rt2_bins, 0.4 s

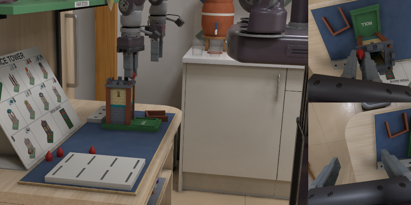R 419 -256 209, 0 0 -100, -3 100 0, 94. L 463 -16 184, 0 -1 -100, 34 94 -1, 17. Base. Camera 112 1452 467, 18 -95 -25, -98 -19 2

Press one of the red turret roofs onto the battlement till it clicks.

0 128 128 128 128 128 128 0 128 128 123 128 128 128 254 128 128 128
